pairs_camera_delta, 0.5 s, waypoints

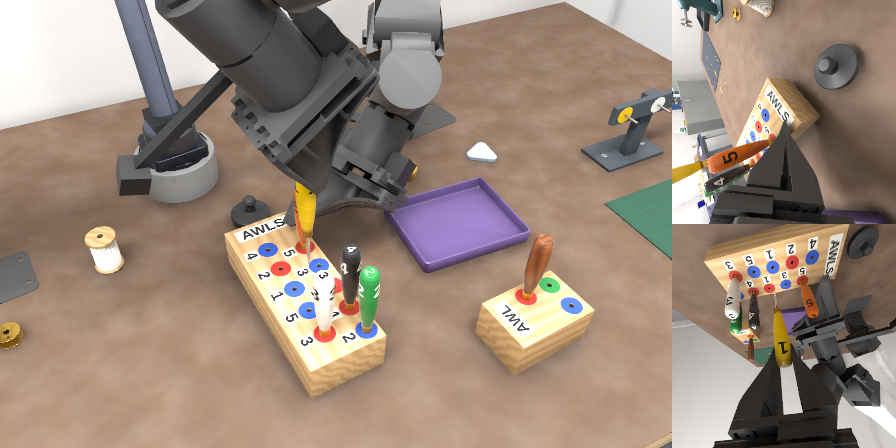R -23 -39 512, 49 39 78, -50 -61 62, 17. L -48 -10 666, -49 87 7, 39 15 91, 0. Camera 504, 0 -73 -69

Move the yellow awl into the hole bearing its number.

R: position x=-15 y=+16 z=+12 rotation rx=+0.3 ry=-0.5 rz=+0.0 grip=-10 | L: position x=+0 y=+0 z=+0 rotation rx=+0.0 ry=+0.0 rz=-0.1
